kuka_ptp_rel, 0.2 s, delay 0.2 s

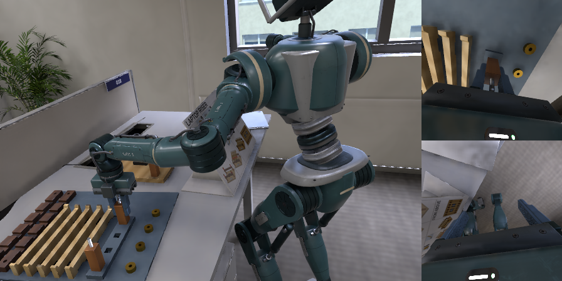R joints 90 43 -80 129 -83 98 -94, 326 -133 209, 0 0 -100, 0 -100 0, 110. L joints 105 136 -109 101 78 -84 -69, 89 633 64, 0 0 -100, -60 -80 0, 25. Torso joints 345. Base. Camera -681 700 605, 81 -40 -43, -48 -87 -9

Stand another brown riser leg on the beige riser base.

L: PTP_REL {A1 -1.62, A2 -0.07, A3 3.73, A4 1.94, A5 1.56, A6 -2.58, A7 1.20}
L: GRIP(15.1)
